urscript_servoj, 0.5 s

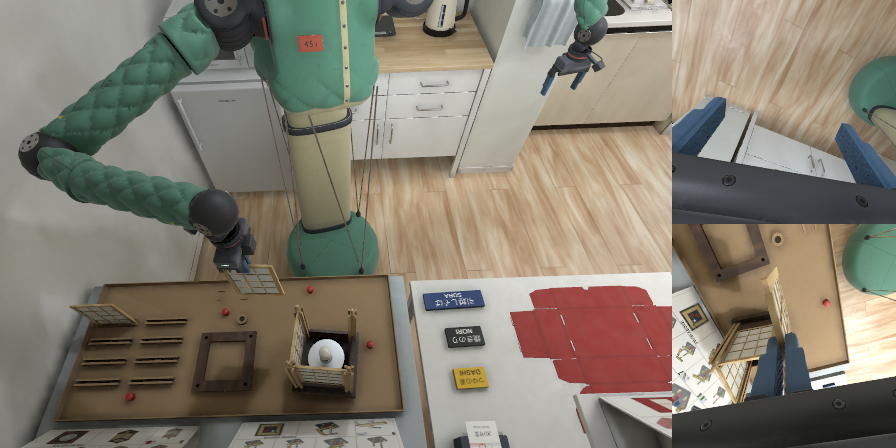R joints 55 63 -59 122 77 -95 -18, 634 -317 398, 1 4 -100, -96 29 0, 5. L joints 26 127 -91 114 115 -28 -29, 149 848 316, 0 0 -100, 0 -100 0, 110. Torso joints 944. Base. Camera 1086 -187 1146, -56 11 -82, 24 97 -3
servoj([0.9607, 1.0969, -1.0261, 2.1347, 1.3499, -1.6583, -0.3228]) # right
rq_move(244) # right
servoj([0.4486, 2.2135, -1.5813, 1.9857, 2.0147, -0.4910, -0.5018]) # left
rq_move(0) # left
set_torso([0.944])
set_base([0.000, 0.000, 0.0000])

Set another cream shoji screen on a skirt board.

servoj([1.0768, 0.8322, -1.0395, 2.0168, 1.3338, -1.7877, -0.1925]) # right
rq_move(255) # right
servoj([0.4497, 2.2169, -1.5832, 1.9893, 2.0145, -0.4885, -0.5025]) # left
set_base([0.000, 0.000, 0.0003])
